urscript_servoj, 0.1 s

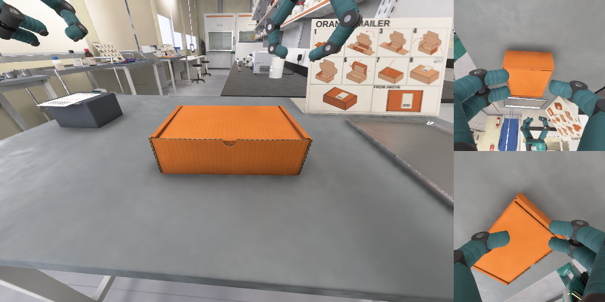R joints 122 51 -107 87 -62 73 8, 517 -131 172, 1 0 -100, -72 -69 -1, 45, tips 0 -31 130, 12 30 131, -12 30 131. L joints 95 83 -77 94 -51 73 26, 483 248 200, 0 -49 -87, 100 -2 1, 45, tips 0 32 129, 12 -31 130, -12 -31 131. Torso joints 472. Base. Head 0 34. Camera 198 -3 191, 82 0 -57, 0 -100 0
servoj([2.1348, 0.8901, -1.8600, 1.5166, -1.0771, 1.2796, 0.1349]) # right
rq_move(165) # right
set_thumb([0.000, -0.031, 0.130]) # right
set_index([0.012, 0.030, 0.131]) # right
set_middle([-0.012, 0.030, 0.131]) # right
servoj([1.6559, 1.4485, -1.3517, 1.6444, -0.8965, 1.2819, 0.4619]) # left
rq_move(164) # left
set_thumb([0.000, 0.032, 0.129]) # left
set_index([0.012, -0.031, 0.130]) # left
set_middle([-0.012, -0.031, 0.131]) # left
set_torso([0.472])
set_base([0.000, 0.000, 0.0000])
set_head([-0.0017, 0.6004])

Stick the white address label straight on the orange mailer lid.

servoj([2.1393, 0.8882, -1.8604, 1.5236, -1.0779, 1.2792, 0.1445]) # right
rq_move(164) # right
set_middle([-0.012, 0.031, 0.131]) # right
servoj([1.6541, 1.4567, -1.3515, 1.6497, -0.8951, 1.2830, 0.4588]) # left
rq_move(163) # left
set_base([-0.014, 0.017, 0.0339])
set_head([0.0007, 0.5989])
